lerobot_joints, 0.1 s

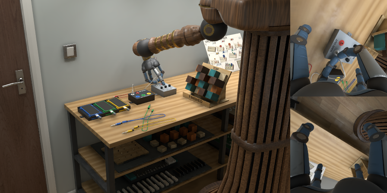R joints 100 83 -89 134 86 -96 -57, 411 -496 283, 0 0 -100, 0 100 0, 195, tips 0 -110 179, 109 0 179, 0 109 179, -109 0 179. L joints 34 68 -88 56 94 -87 109, 759 231 67, -27 -32 -91, 3 -95 32, 3, tips 0 10 162, 116 0 177, 1 -13 163, -115 0 177. Torso joints 405. Base. Camera -1332 1165 938, 85 -34 -39, -38 -93 -1
{"right_j1.pos": 100.5, "right_j2.pos": 82.7, "right_j3.pos": -88.6, "right_j4.pos": 133.8, "right_j5.pos": 85.6, "right_j6.pos": -96.1, "right_j7.pos": -57.0, "right_grip.pos": 100, "right_thumb_x.pos": 0.0, "right_thumb_y.pos": -109.6, "right_thumb_z.pos": 178.9, "right_index_x.pos": 109.5, "right_index_y.pos": 0.0, "right_index_z.pos": 179.0, "right_middle_x.pos": 0.0, "right_middle_y.pos": 109.4, "right_middle_z.pos": 179.0, "right_ring_x.pos": -109.4, "right_ring_y.pos": 0.0, "right_ring_z.pos": 179.0, "left_j1.pos": 34.5, "left_j2.pos": 68.0, "left_j3.pos": -88.2, "left_j4.pos": 55.9, "left_j5.pos": 94.0, "left_j6.pos": -87.2, "left_j7.pos": 109.3, "left_grip.pos": 1, "left_thumb_x.pos": 0.0, "left_thumb_y.pos": 9.6, "left_thumb_z.pos": 162.2, "left_index_x.pos": 115.7, "left_index_y.pos": 0.0, "left_index_z.pos": 176.6, "left_middle_x.pos": 0.6, "left_middle_y.pos": -12.6, "left_middle_z.pos": 163.0, "left_ring_x.pos": -115.3, "left_ring_y.pos": 0.0, "left_ring_z.pos": 176.6, "t1.pos": 405.1, "forward.pos": 0.0, "left.pos": 0.0, "turn_left.pos": 0.0}

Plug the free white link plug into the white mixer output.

{"right_j1.pos": 100.5, "right_j2.pos": 82.6, "right_j3.pos": -88.6, "right_j4.pos": 133.9, "right_j5.pos": 85.6, "right_j6.pos": -96.0, "right_j7.pos": -57.0, "right_grip.pos": 100, "right_thumb_x.pos": 0.0, "right_thumb_y.pos": -109.6, "right_thumb_z.pos": 178.9, "right_index_x.pos": 109.4, "right_index_y.pos": 0.0, "right_index_z.pos": 179.0, "right_middle_x.pos": 0.0, "right_middle_y.pos": 109.4, "right_middle_z.pos": 179.0, "right_ring_x.pos": -109.4, "right_ring_y.pos": 0.0, "right_ring_z.pos": 179.0, "left_j1.pos": 27.7, "left_j2.pos": 68.9, "left_j3.pos": -87.5, "left_j4.pos": 44.1, "left_j5.pos": 96.5, "left_j6.pos": -92.8, "left_j7.pos": 104.0, "left_grip.pos": 0, "left_thumb_x.pos": 0.0, "left_thumb_y.pos": -12.3, "left_thumb_z.pos": 141.2, "left_index_x.pos": 115.3, "left_index_y.pos": 0.0, "left_index_z.pos": 176.7, "left_middle_x.pos": 0.6, "left_middle_y.pos": 21.4, "left_middle_z.pos": 127.0, "left_ring_x.pos": -115.4, "left_ring_y.pos": 0.0, "left_ring_z.pos": 176.6, "t1.pos": 405.1, "forward.pos": 0.1, "left.pos": 0.0, "turn_left.pos": 0.0}
